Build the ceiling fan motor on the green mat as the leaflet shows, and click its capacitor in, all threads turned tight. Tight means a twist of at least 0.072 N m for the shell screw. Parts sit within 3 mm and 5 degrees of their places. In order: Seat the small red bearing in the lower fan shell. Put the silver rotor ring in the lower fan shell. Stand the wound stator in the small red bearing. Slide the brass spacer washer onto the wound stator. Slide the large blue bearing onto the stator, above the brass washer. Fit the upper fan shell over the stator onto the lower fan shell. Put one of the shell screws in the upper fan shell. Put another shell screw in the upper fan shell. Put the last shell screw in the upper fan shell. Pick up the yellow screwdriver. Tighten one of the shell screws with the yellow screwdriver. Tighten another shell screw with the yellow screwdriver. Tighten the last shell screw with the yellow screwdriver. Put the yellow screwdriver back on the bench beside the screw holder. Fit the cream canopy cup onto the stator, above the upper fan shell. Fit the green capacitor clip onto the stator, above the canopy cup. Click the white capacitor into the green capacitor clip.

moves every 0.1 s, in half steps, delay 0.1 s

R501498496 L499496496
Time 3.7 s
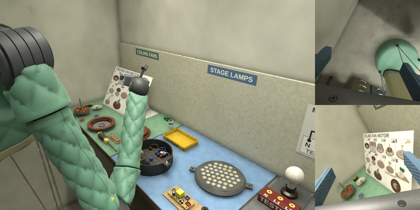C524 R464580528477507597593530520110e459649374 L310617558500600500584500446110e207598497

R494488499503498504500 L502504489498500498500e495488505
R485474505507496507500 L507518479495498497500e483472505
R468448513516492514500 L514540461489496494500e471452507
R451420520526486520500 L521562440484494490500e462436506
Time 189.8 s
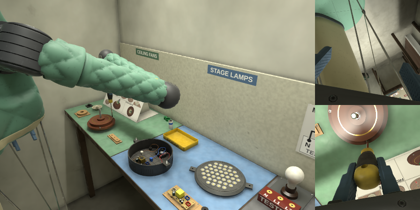C524 R422616565497600499458500591031e505585472 L313669509549574454586450510110e198612446

R501488496500564500500e498502502
R501476496500516500500e516464512
R502474498500458500500e521448517
R500484498500412500500e517450518
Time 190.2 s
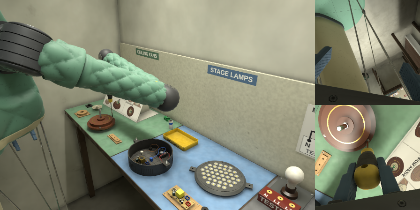C524 R423614565497600500502500600031e505585472 L313669510549574454586450510110e198612446

R500490498500388500500e515454516
R501490496500384500500e513456516
R501490496500386500500e510462515
R501490496500386500500e508462515
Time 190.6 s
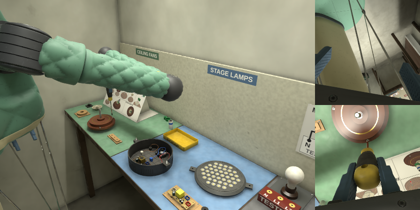C524 R422612565498600499435500576031e509575475 L313669510549574454586450510110e198612446

R502490498500386500500e506462515
R502492498500386500500e506462515
R500492498500384500500
R500494498500382500500
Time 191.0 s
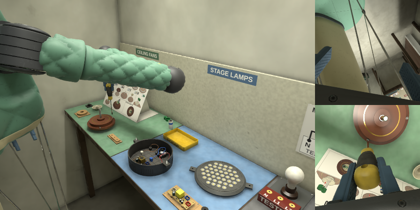C524 R423611565500600497400500504031e511567477 L313669509549574454586450510110e198612446

R499496496500384500500
R501496496500386500500
R501498496500386500500e506466509
R502496498500384500500
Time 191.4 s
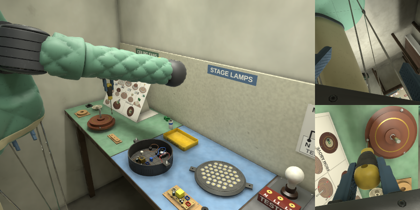C524 R422611565502600498431500428031e512561479 L313669510549574454586450510110e198612446

R500496498500384500500
R499496496500386500500
R501496496500384500500e507470503
R502496498500386500500
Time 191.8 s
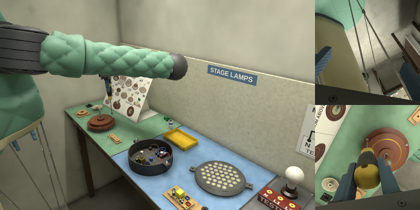C524 R422611565503600500508499400031e514554480 L313669510549574454586450510110e198612446

R502496498500386500500
R499498496500386502500
R501496496500384502500e504474501
R501496496500386500500
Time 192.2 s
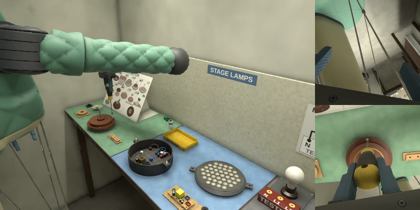C524 R422611565502600502579499439031e515548480 L313669509549574454586450510110e198612446

R502496498502394500500
R500498498500424500500
R502496498500466500500
hold
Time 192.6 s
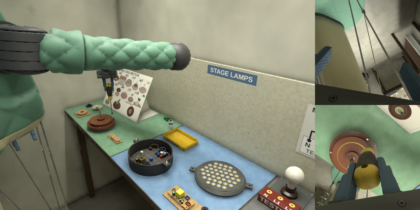C524 R423611565500600503600500507031e516544480 L313669509549574454586450510110e198612446

hold
R499500496
R499506496
R500514498
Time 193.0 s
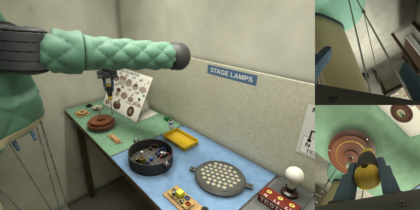C524 R423611565500600503600500510031e516544480 L313669510549574454586450510110e198612446

R502520498498500500500
R502522498
R502518498500508500500
R502510498500546500500
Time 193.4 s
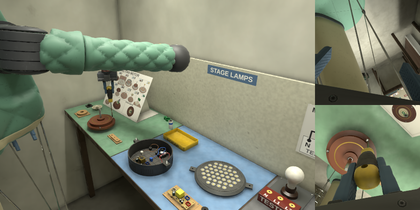C524 R422616565500600502600500509031e516546480 L313669510549574454586450510110e198612446

R501502496500588500500e496518501
R501502496500612500500
R501502496500618502500
R502502498500616502500
